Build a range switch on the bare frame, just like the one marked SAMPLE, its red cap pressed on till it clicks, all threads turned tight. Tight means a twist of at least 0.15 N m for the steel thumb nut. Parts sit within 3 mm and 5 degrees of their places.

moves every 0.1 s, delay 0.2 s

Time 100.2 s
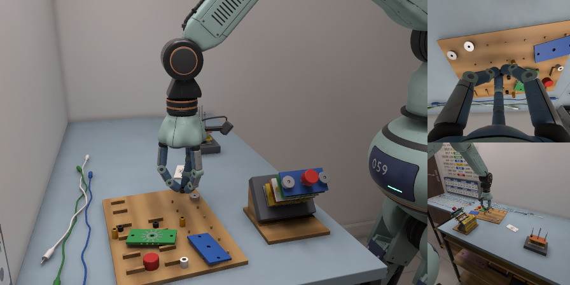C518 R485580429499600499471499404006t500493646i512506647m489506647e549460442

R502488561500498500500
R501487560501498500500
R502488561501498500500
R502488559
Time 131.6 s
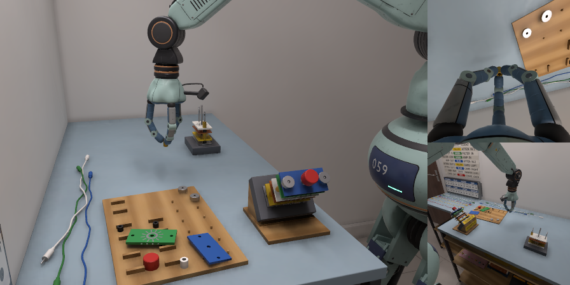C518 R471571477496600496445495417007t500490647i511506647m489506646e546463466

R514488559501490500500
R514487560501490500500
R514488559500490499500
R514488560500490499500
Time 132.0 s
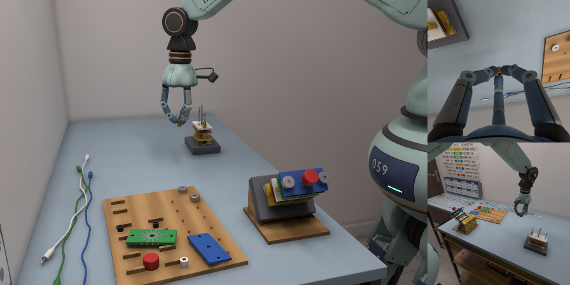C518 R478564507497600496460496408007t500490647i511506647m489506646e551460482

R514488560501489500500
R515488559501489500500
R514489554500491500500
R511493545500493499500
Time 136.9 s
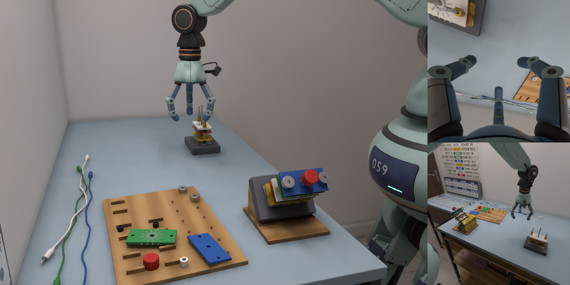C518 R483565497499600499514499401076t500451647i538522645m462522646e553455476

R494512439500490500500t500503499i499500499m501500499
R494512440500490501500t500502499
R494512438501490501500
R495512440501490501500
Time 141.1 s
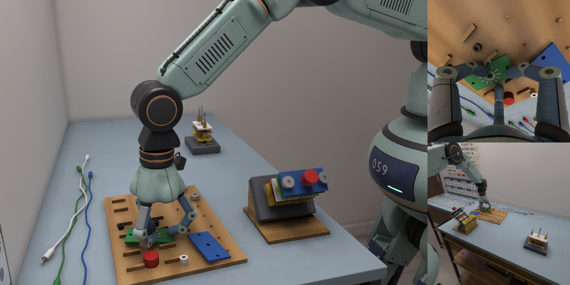C518 R475597402496600503564504423036t500473632i521512631m478513631e543483426

R500499500t500493505i510506510m490506510
R500497500t500488511
R500495500t500489510i509506510m491505509
R500496500t500490507
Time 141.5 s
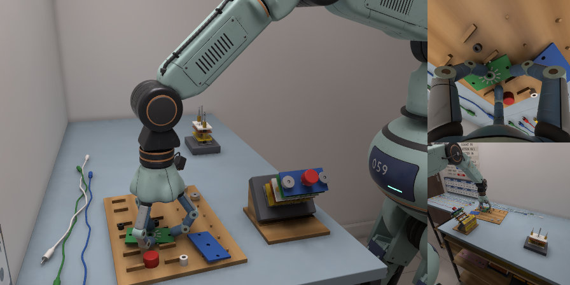C518 R475597402496600503564504423045t500470634i527515634m473515635e543483426

Rt500490504
R500501500t500491501
R500502500t500495499
Rt500500499
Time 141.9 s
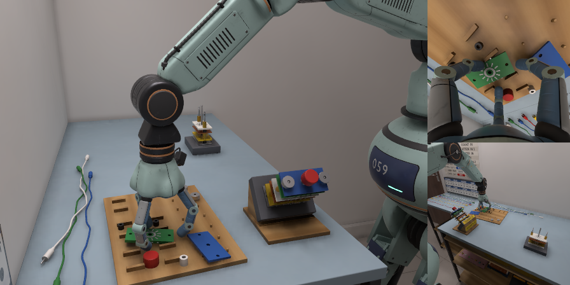C518 R475595402496600503564505423066t500460643i536521644m464521644e543482426

Rt500502501
hold
hold
R500495500
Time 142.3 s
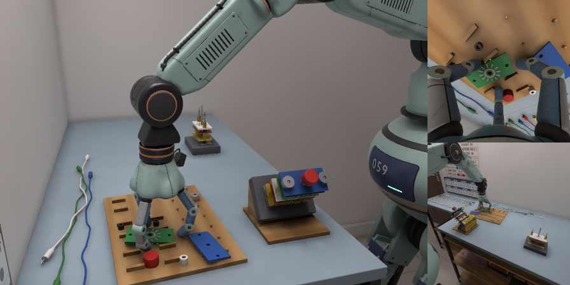C518 R475595402496600503564504423067t500458643i536521644m464521644e543482426

R500490500
R500487500
R500489500
R500492500
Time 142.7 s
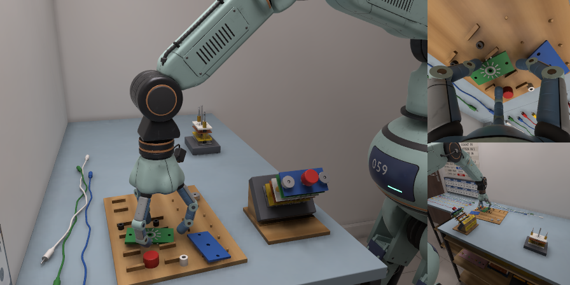C518 R475592402496600503564504423067t500458644i536521644m464521644e543480426

hold
R500500500
hold
Rt500502498i497498496m503498496
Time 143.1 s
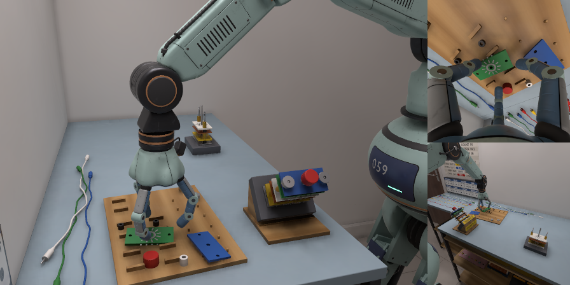C518 R475589402496600503564505423067t500458644i536521644m464521644e544478426

R500502502503499501500t500505496i498498498m502499498
R499505503507498503500t500505499i495496499m506497499
R499508503509498503500t500502497i498499496m502499497
R499512503509498503500t500502500i497498499m504498499
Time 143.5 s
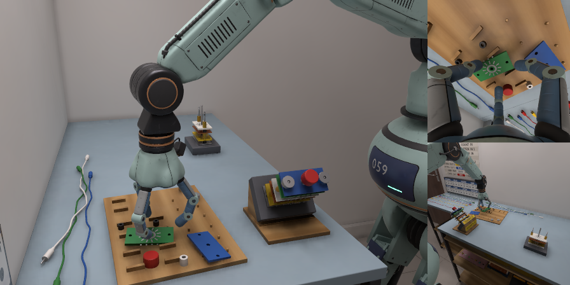C518 R475591403494600508565509424060t500462641i533519642m467519641e544479425

R500515503506499502500t500498500i501501498m499501498
R501517501502500501500t500501499i501500500m499500500
R500511500t500504499i495497498m505497498
R500505500t500501497i500500498m499500499
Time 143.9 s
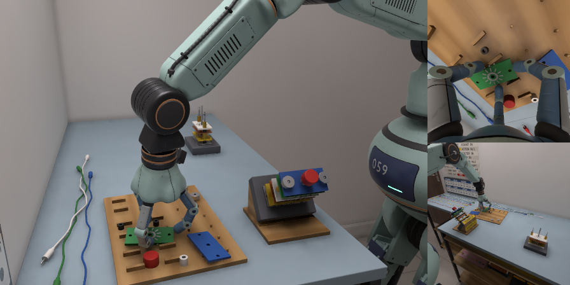C518 R474597404491598516565518426057t500463641i532518640m470518639e544483422

Rt500498499m498501500
Rt500498499m497502501
Rm496502502
R501496501
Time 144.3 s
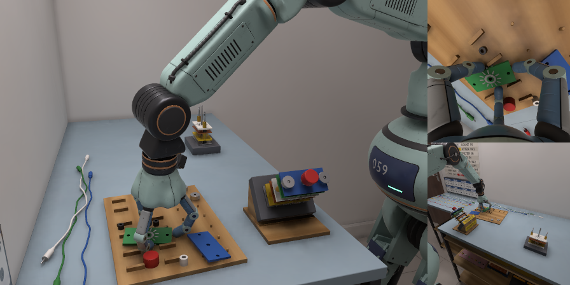C518 R474597404491598515565518426055t500464638i531517638m470517637e544484422

R501489500m496502502
R500485500m498501501
R499484500m501500500
R499490500
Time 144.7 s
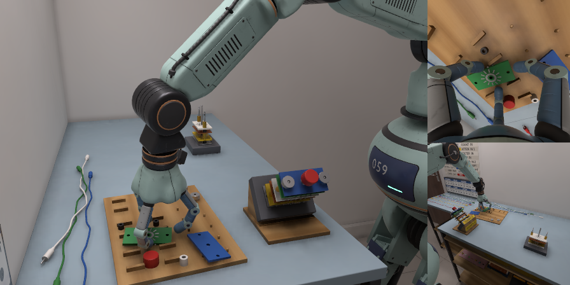C518 R474593404491598516565518426058t500464638i531518638m467519639e545481423

R500496500
hold
hold
R500507500500498500500
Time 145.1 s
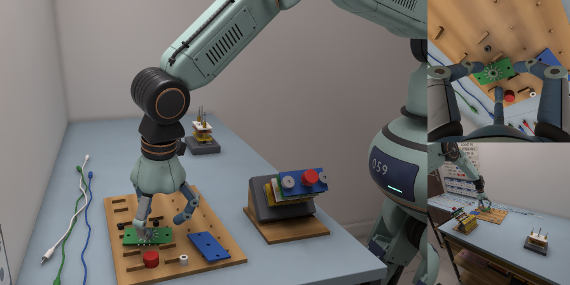C518 R474591404491598516565518426057t500464638i531518638m468519639e545479423

R499514500500496500500
R499517500500496500500
R499515500500496500500
R500509500
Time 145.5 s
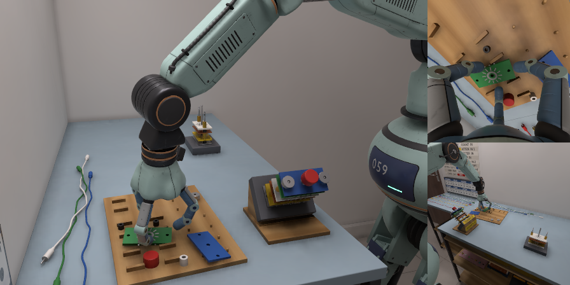C518 R474594404491598516568518429057t500464638i531518638m468519639e544481423

hold
R501503501500500499500m499500501
hold
hold
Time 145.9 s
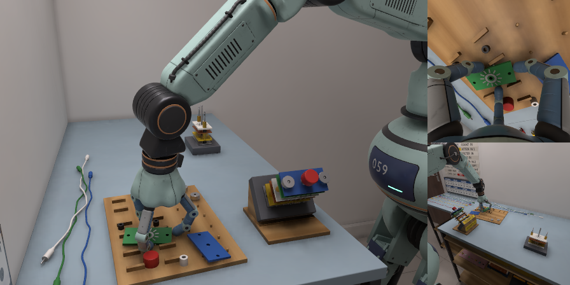C518 R474597404490598515570517431057t500464638i531518638m469518638e544483423

R500504501t500502498i496498494m504498495
R500505501t500505494
R501505502i496498496m505497496
R500503501t500503497i496498499m501500500
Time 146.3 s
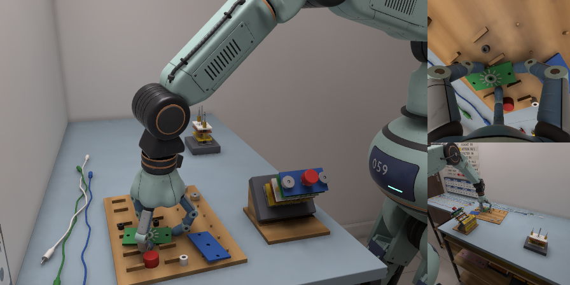C518 R474598404491598515570517431053t500465637i529517635m470517635e544484423

Rt500501503i496498499m505497499
Ri495497499m505497499
hold
Rt500502500i496498498m505497499
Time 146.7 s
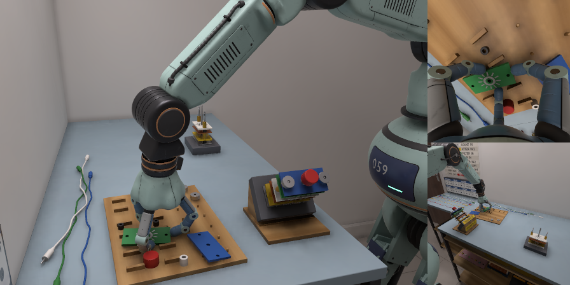C518 R474598404491598515570517431048t500467635i527515633m472516633e543485423

Rt500504499i496499498m506497499
Ri495498498m506496498
Rt500505498i494498498m507496498
Rt500505498i493498497m508495497
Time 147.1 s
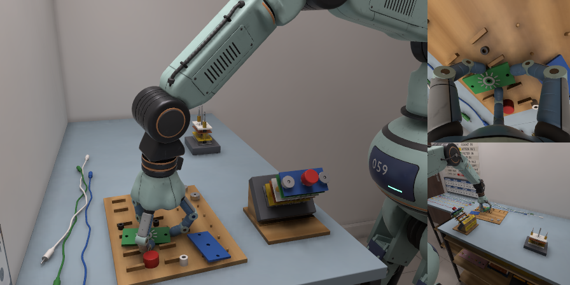C518 R474598404491598515570517431047t500467637i526514633m473516633e543485423

Rt500506498i493497497
R500499500t500506498i492497497m509494497
R501497500t500507497m510494496
R500495500t500507497i491496496m511493495
R500492500t500508497
R501486502500501500500i490496496m512492494
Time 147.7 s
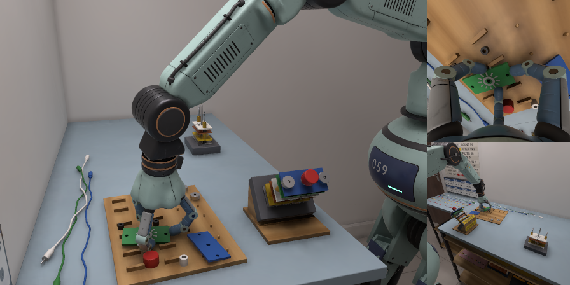C518 R474598404491598515570517431045t500468636i525514632m473516633e544484423

R501481507500502500500t500508497
R503481523499507501500
R506484540498513501500
R507485553497517501500t500505498i494498498m508494496
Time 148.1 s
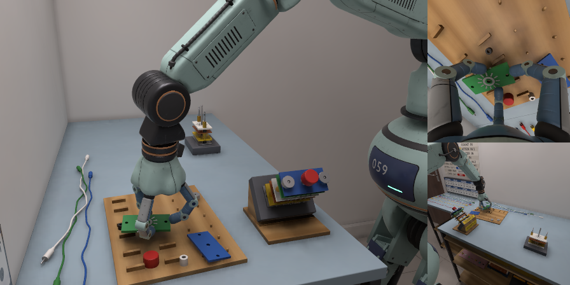C518 R474590409491598515566517427045t500468636i525514632m473516633e545477426

R508486559497518501500t500503499i496499499m506495498
R509485560497519501500t500502499i498500499m504496498
R509485559498519500500t500506498i495498498m508494496
R509485561498519500500t500509497i492495496m511492495
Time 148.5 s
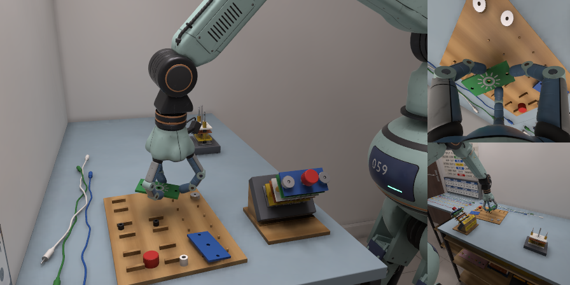C518 R477585430492599512548515413045t500468636i524515633m473516633e546467436

R508486560498519501500t500509496m511491494
R508485561498519501500t500511493i489494495m514490493
R508485559498518500500t500511492m513490493
R509485560498519500500
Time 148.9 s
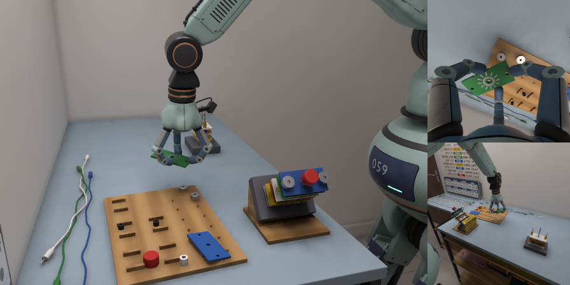C518 R482577460494599510517511402044t500468635i524514632m474516633e549457455

R509486559498519500500t500508495i492497496m511489493
R509486560498519500500t500505498i495498498m508491495
R508486559499518500500t500506498i493497497m510489494
R508485560499519500500t500507497i493496496m511489493
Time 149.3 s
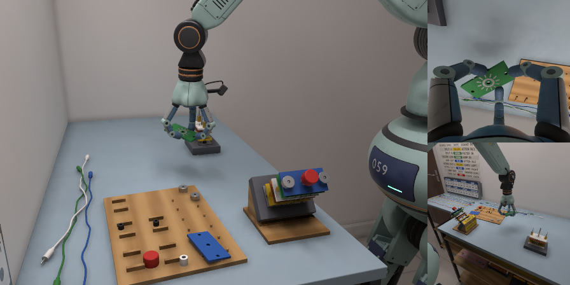C518 R485572483496600508492507401042t500470633i523513632m474516633e552453465

R508485560498519500500
R508486559498519499500i493497496
R508486560499519499500
R507487553500516500500
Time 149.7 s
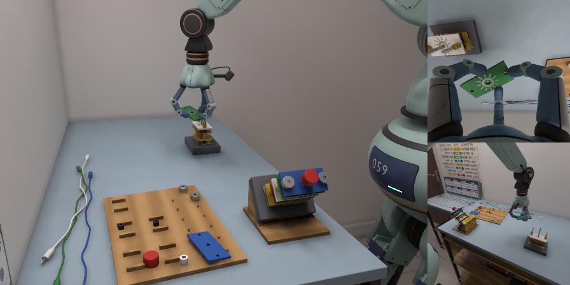C518 R489565510498600505463504407043t500469633i522513632m473515633e556452479

R507490546500514500500
R505499532500510500500
R502508518500506500500
R501507508
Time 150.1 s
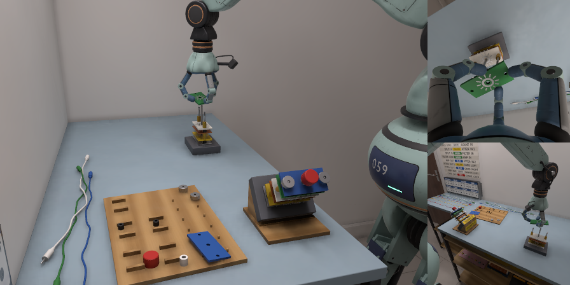C518 R492560532500600504442503418043t500469633i522513632m473515633e558455491

R500503502500501500500
Rt500507498i494497497
hold
hold
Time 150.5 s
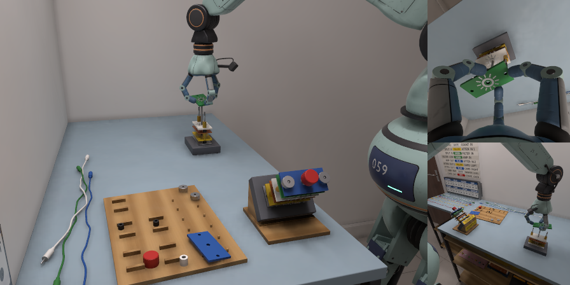C518 R492563535500600504439503421043t500469633i522513632m473515633e557458494

R500499500497501501500
R500499499494503502500
R500499500493504502500t500508497i495498497m511489492
R500499500492504502500
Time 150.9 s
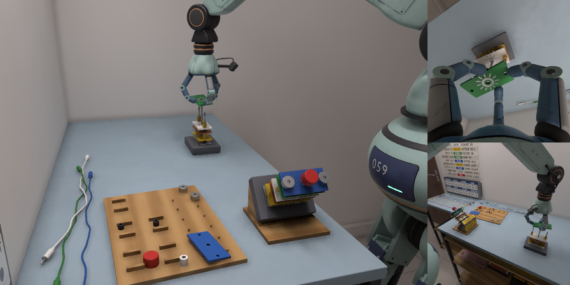C518 R492563535499600501438500421043t500468633i522513632m473515633e557458494

R500499499492504502500
R500499500493503502500
R500500500496502501500
hold
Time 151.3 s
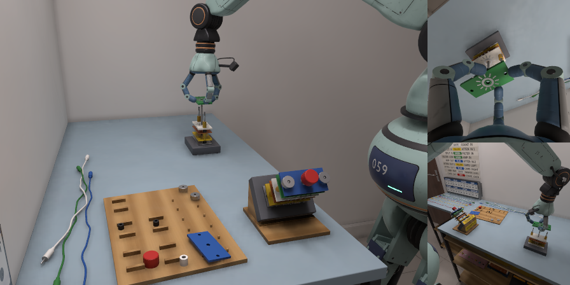C518 R492562534496599490434490426043t500468633i522513632m473515633e558459498

Rm512488491
hold
hold
R500504500
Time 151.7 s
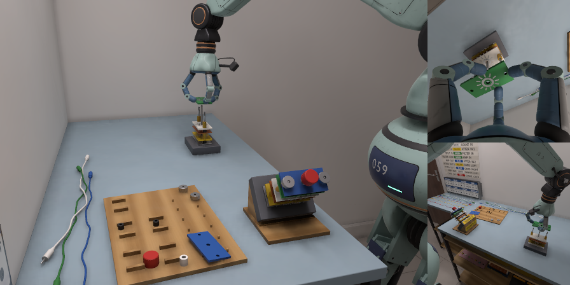C518 R492562534495599487433488427043t500468633i522513632m473515633e558460499

R500509500501500499500
R500511500
R500510500
R500508500
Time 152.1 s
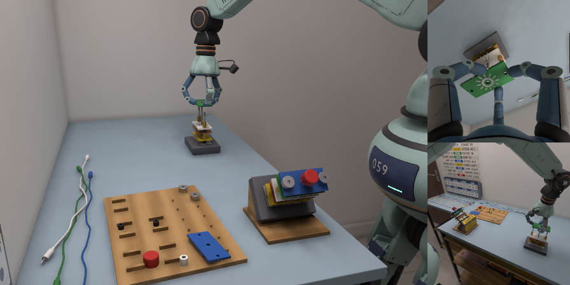C518 R492566534496599488433489427043t500468633i522513632m474515633e557462499

R500509500
R500512500
R500516500
R500517500
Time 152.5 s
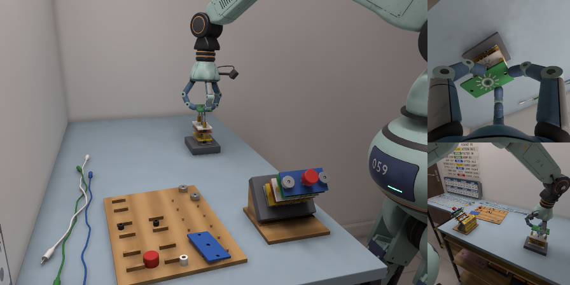C518 R492569534496599488433489427043t500468633i522513632m474515633e557463499

R500516500
R500511500
hold
hold
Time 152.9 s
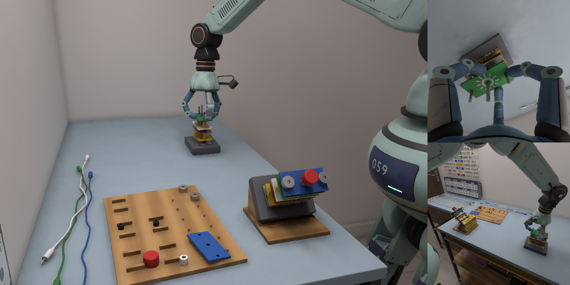C518 R492576534496599488433489427043t500468633i522513632m474515633e555467501

hold
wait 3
Rt500508498i494497497m512490493
Rt500505500i497498500m510491495
Rt500493509i509505511m498498508
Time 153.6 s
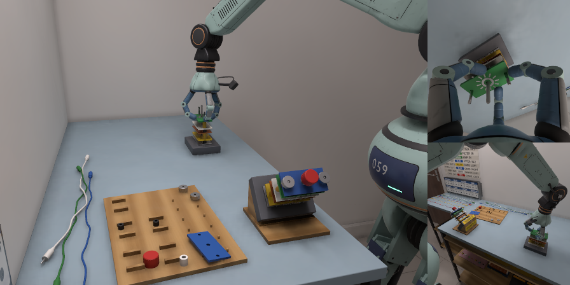C518 R492576534496599488433489427043t500468633i522513632m474515633e555467501

Rt500472515i529517517m476512516
Rt500457512i542525514m463521514
Rt500464505i539523505m463523507
Rt500478498
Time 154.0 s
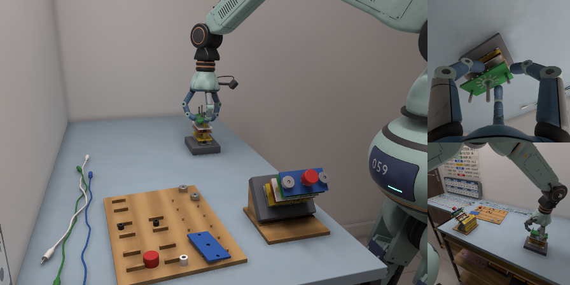C518 R492577534496599488433489427075t500452646i539522646m462520645e555467501

Rt500489497i511506497m487508497
Rt500494499
Rt500498500
Rt500498500
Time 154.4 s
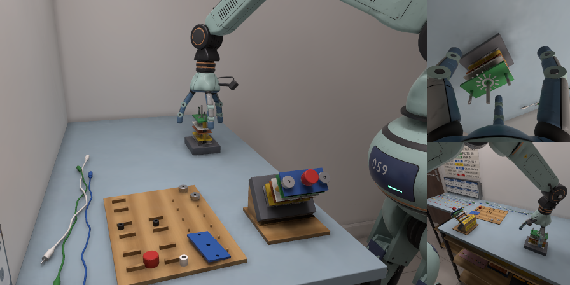C518 R492577534496599488433489427142t500420647i570541647m431540647e555467501

hold
R500495500t500509500i491495500m509495500
R500484500t500513500i489494500m511494500
R500471499i490494500m511494500
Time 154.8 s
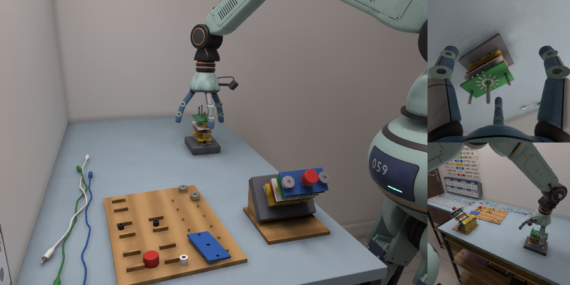C518 R492577534496599488433489427142t500418647i571541646m429541646e555467501

R500459498t500508500i490494500m510495500
R498459488500501499500t500506500i490494500m510494500
R493477466501504499500t500505500i490494500m510494500
R488498447501506498500t500506500i490494500m510494500
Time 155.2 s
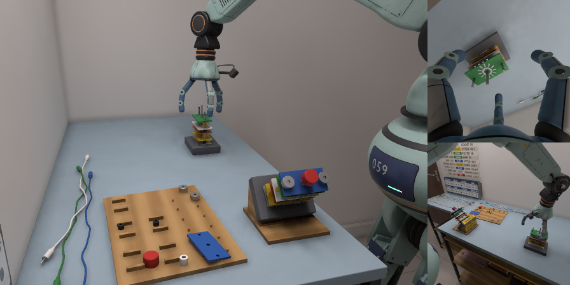C518 R492565534496599488433489427120t500431647i559534647m442534647e558461499

R487508440501507498500t500507500i490494500m510494500
R487512440501507499500t500508500i490494500m510494500
R487513440501507499500t500508500i490494500m510494500
R488513440501507499500t500509500i490494500m510494500
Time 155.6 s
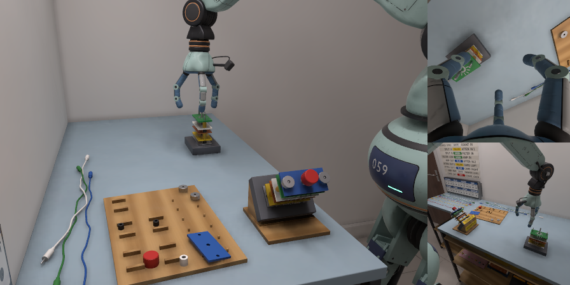C518 R488561514497600490427492433096t500439647i546527647m454527647e557454487

R488513440501507499500t500509500i490494500m511494500
R487514440501507499500t500509500i490494500m510495500
R487514440501507499500t500511500i495497500m505498500
R487513440501507499500t500512500i496498500m504498500
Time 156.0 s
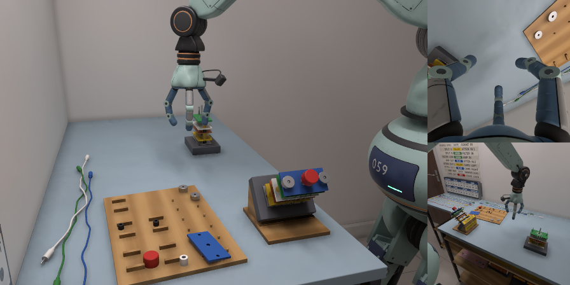C518 R482567484498600493419494442068t500451647i533519647m467519647e551455470

R487513440501507499500t500512500i498499500
R487514438501507499500t500503499i494497499m506496499
R488513440501507500500t500503500i499500500m501499500
R488513440502507500500t500503500
